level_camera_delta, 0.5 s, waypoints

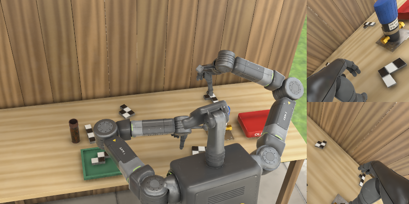R 253 1132 1450, 0 100 0, -36 0 93, 96, tips 15 -12 123, 21 106 124, 4 106 125, -13 107 122, -28 104 102. L 154 1346 1316, 0 100 0, 4 0 -100, 53, tips 15 -13 124, 24 -81 125, 6 -81 125, -10 -40 66, -21 -40 60. Base. Camera 1420, 2 65 76, 100 -2 0

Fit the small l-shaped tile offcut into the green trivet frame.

R500500500500500500500 L595518514500505499501t500500500i500500500m500500500r500500500l500500500
